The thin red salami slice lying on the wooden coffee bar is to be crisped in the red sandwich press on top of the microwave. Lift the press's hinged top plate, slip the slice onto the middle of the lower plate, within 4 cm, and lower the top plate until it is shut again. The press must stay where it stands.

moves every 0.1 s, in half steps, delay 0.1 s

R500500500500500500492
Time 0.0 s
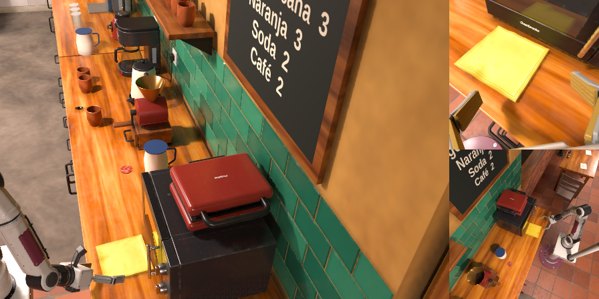C537 R419831506550563559585477452144

R504488495499500497500
R508466488494498492477
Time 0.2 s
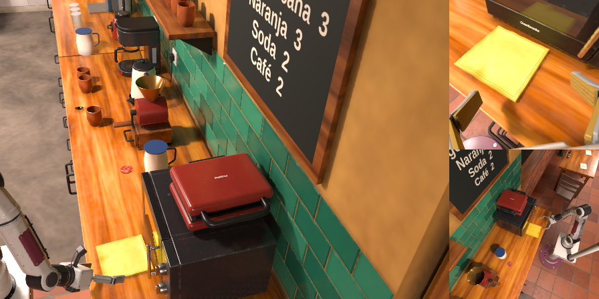C537 R419831506550563559585477452144

R513438479490498486500
R519414470484496480467
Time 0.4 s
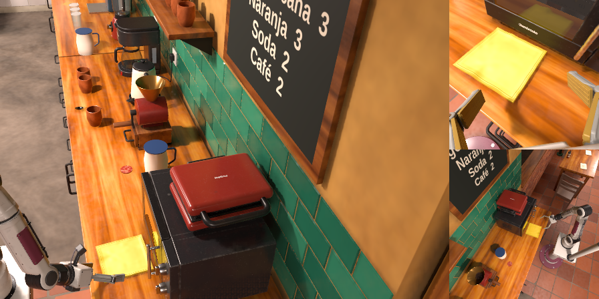C537 R419828505552563558584474453127

R524396466481496475500
R532384462478494471479
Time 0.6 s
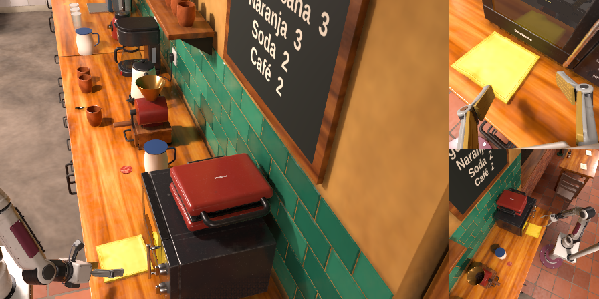C537 R421820502555562556583467455104

R538378464478492471500
R543376462476492473478
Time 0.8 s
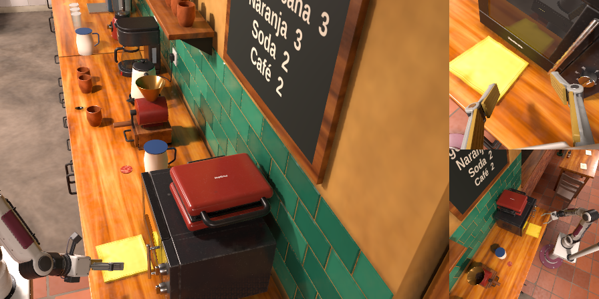C537 R424810499559561553581457459086

R550376466476492473500
R557380469476492473478
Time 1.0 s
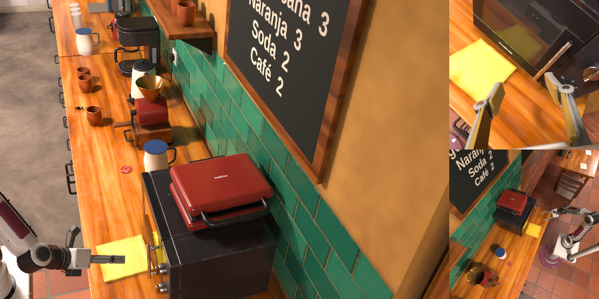C537 R427799496563560550578448465069

R566384474477492475500
R574388477479492476493
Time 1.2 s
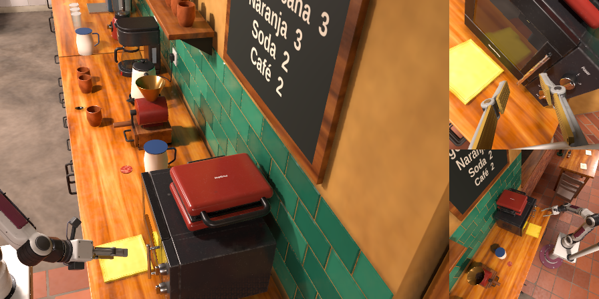C537 R432789493566558547574440471051

R583394480479490476500
R590400484479490476500
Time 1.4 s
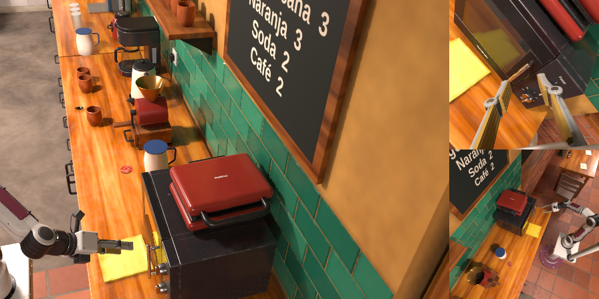C537 R439779491569557545571433476048

R599406490478488478500
R602410493478490478500
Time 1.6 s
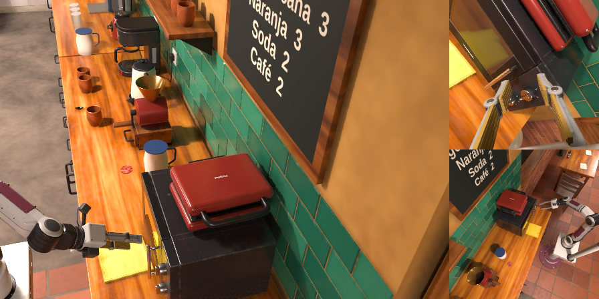C537 R447771490571555544567427484048

R609418495477490480500
R613424499478490478500
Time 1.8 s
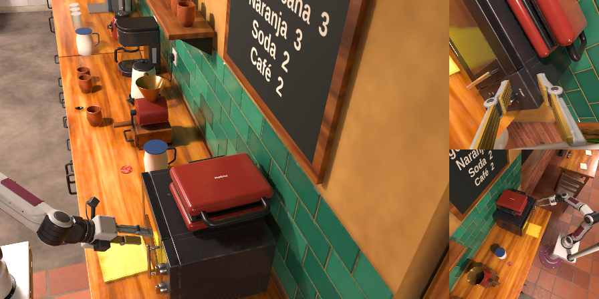C537 R455764490573554543563423491048

R616434502477488480500
R616444508477488480500
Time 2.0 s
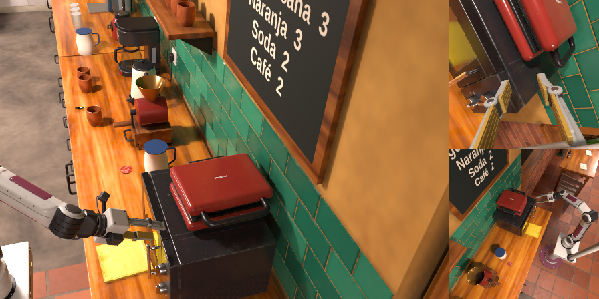C537 R465757490574552542558419498048

R608458512477490481500
R597474519479492482500
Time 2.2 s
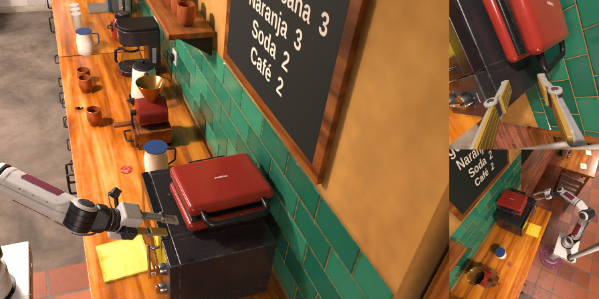C537 R475752490575551541554416506048

R579492523482492485500
R562506523487494489500
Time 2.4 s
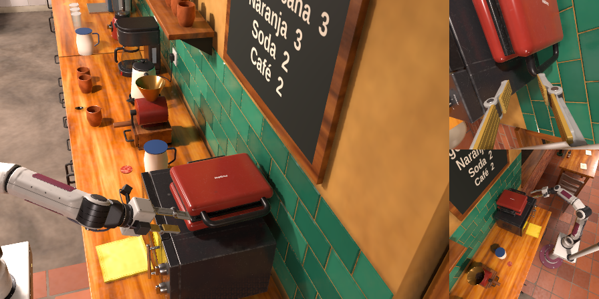C537 R483750492577550540550414513048

R538512519492496493500
R519508511
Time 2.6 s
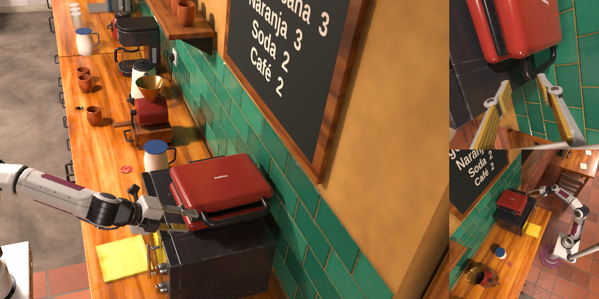C537 R488751494577550540547414518048

hold
hold
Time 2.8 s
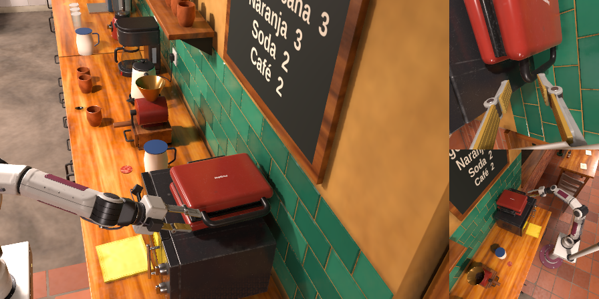C537 R490751495577549539546413519048

hold
R517510512
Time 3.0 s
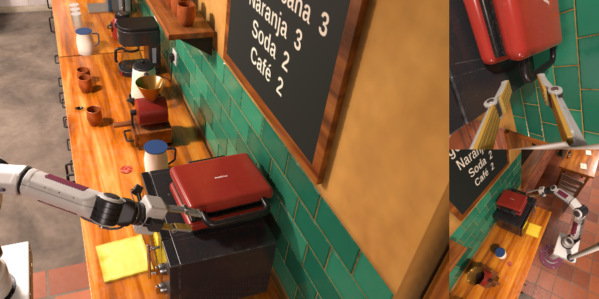C537 R490752495578549539546413519048

R533520526
R552534539498500499500
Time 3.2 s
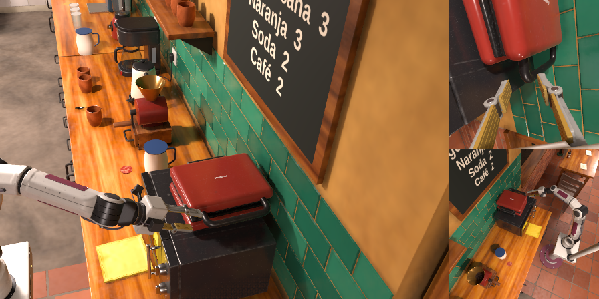C537 R491752496578549539546413518048

R555536544
R552534539499502497500
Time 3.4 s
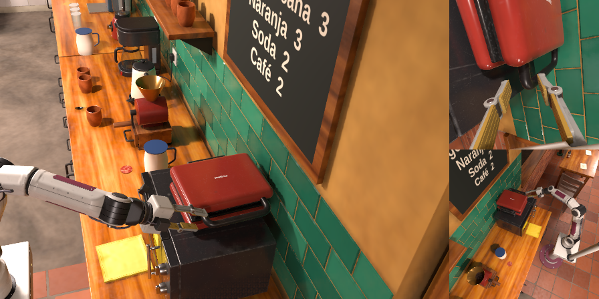C537 R495755500578549539546413519048

R541526533
R525516519
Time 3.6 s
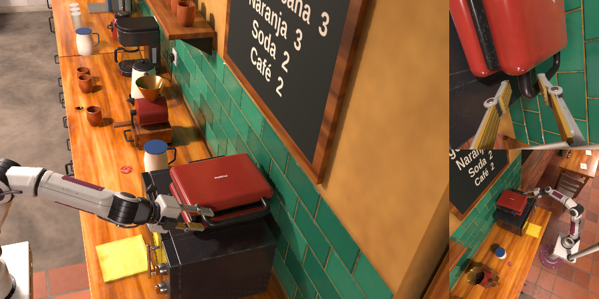C537 R500758503578549539546413519048

hold
hold
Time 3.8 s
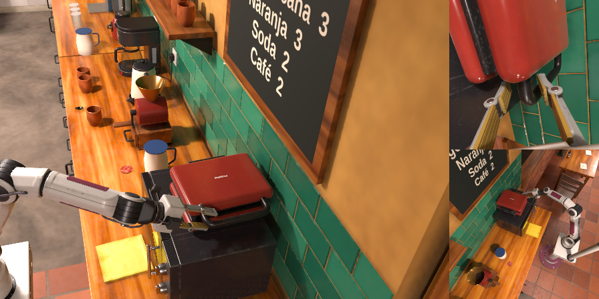C537 R502759505578549538545413519048

R500500500500500500469
hold
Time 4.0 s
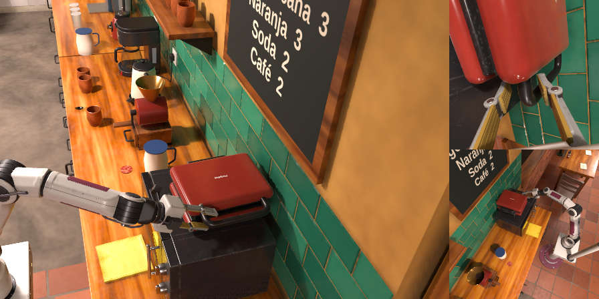C537 R502759505578549538545413519048

hold
hold
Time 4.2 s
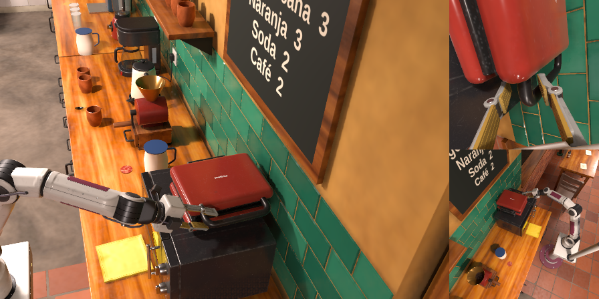C537 R502759505578549538545413519048

hold
hold
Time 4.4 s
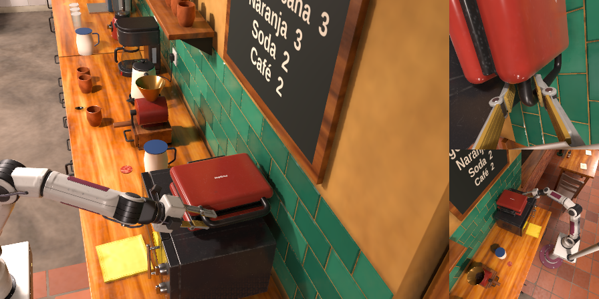C537 R502759505578549538545413519024

hold
hold
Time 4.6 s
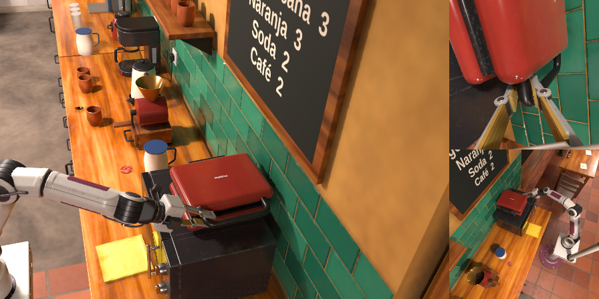C537 R502759505578549538545413518022

R498500499498498499492
R498490499495498496500
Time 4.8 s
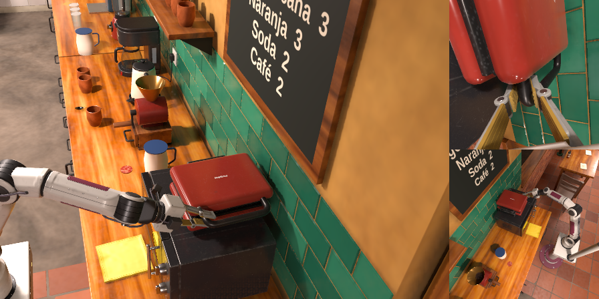C537 R502759505578549538545413518022

R497478501492496493500
R497456503483494488500
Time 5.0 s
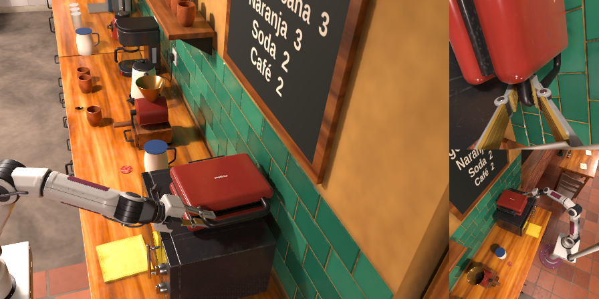C537 R502759505579549538545413518022

R496436507479492482500
R493414514472488476500
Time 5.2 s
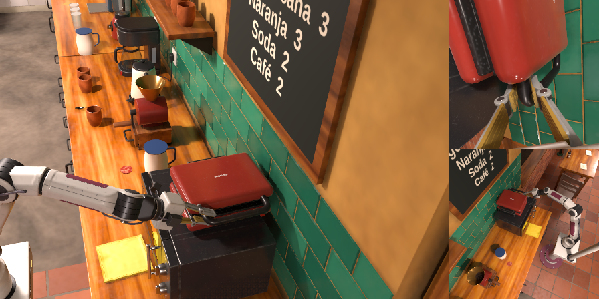C537 R502756505580548537543412522022

R490400522467486472500
R488390530462484470500
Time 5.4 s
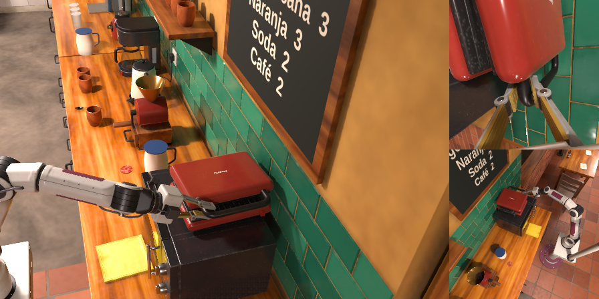C537 R502749506582545535537412529022

R485392537462484470500
R482394545462482470500
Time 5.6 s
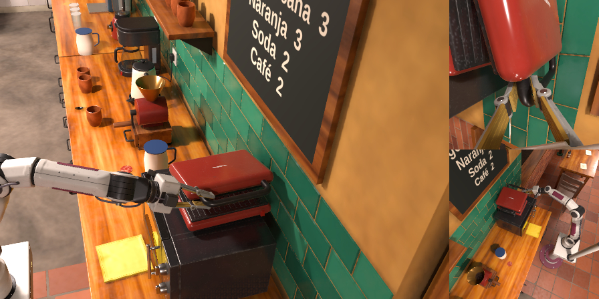C537 R501740509584542533528413540022

R480400550462482470500
R479404556461482472500
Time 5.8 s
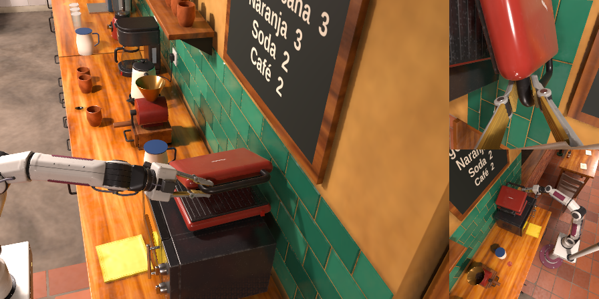C537 R499731512587538532519415549023

R477410562461482472500
R473416567460480474500
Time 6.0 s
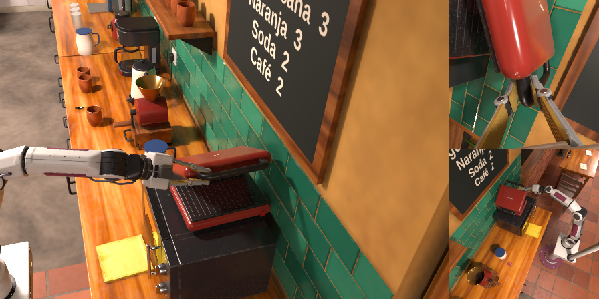C537 R497723517588535532510420559022

R471422571460480474500
R470428574460480476500
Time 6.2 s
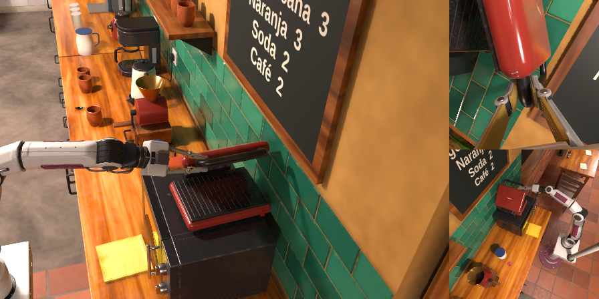C537 R495715522589531532501426567022

R469434578457480477500
R468440582457478477500
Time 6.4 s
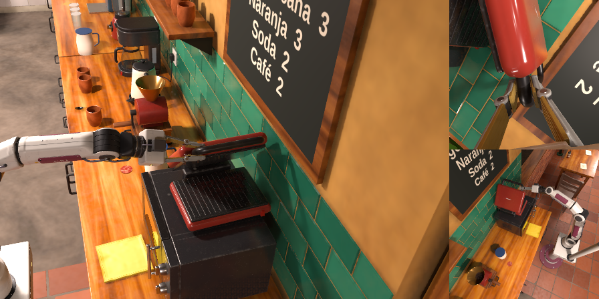C537 R492709529590528533493434575022

R467446584457478479500
R466454588458478479500
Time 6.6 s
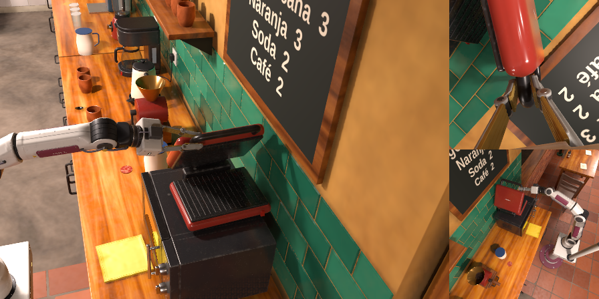C537 R490704536590526535485444582023

R465460589458478481500
R462466591458478481500
